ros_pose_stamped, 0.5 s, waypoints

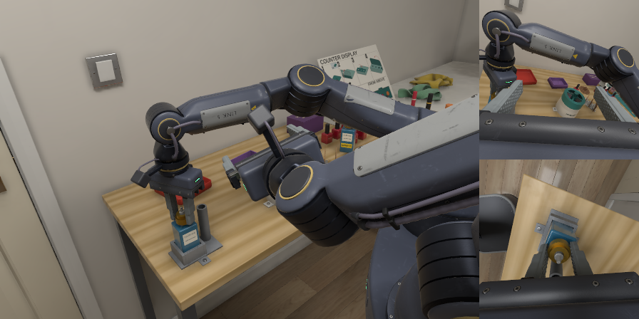R 573 113 114, 0 1 -100, 100 0 0, 33. L 369 123 323, 63 -76 -16, -70 -65 30, 110. Base. Camera 162 572 564, 43 -77 -47, -89 -45 -7
right_pose: {position: {x: 0.5729, y: 0.1130, z: 0.1144}, orientation: {x: -0.707, y: -0.707, z: -0.001, w: 0.003}}
right_gripper: {position: 0.0327}
left_pose: {position: {x: 0.3686, y: 0.1228, z: 0.3230}, orientation: {x: 0.732, y: -0.214, z: 0.537, w: 0.361}}
left_gripper: {position: 0.1100}
base: {forward: 0.0000, left: 0.0000, turn_left: 0.000}

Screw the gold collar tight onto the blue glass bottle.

right_pose: {position: {x: 0.5726, y: 0.1139, z: 0.1143}, orientation: {x: -0.977, y: -0.215, z: -0.001, w: 0.001}}
right_gripper: {position: 0.0216}
left_pose: {position: {x: 0.3684, y: 0.1226, z: 0.3230}, orientation: {x: 0.731, y: -0.214, z: 0.538, w: 0.361}}
base: {forward: 0.0001, left: 0.0001, turn_left: 0.000}
